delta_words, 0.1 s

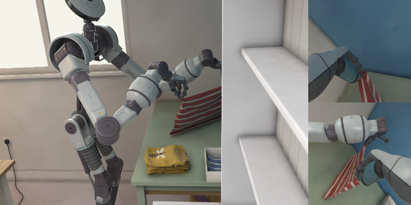R 108 623 1758, 15 98 10, 80 -18 57, 0, tips 20 53 151, 36 60 153, 6 65 153. L 445 624 1992, 22 96 16, -78 27 -56, 0, tips 22 -52 152, 32 -67 154, 5 -64 152. Base. Camera 1685, -2 35 94, 100 7 0

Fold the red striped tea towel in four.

R right 11 down 17 near 15 tipaway 0t505524489i493486493m500492496 L right 12 down 17 near 16 tipnear 1t503475489i498517492m501505498 B500500500
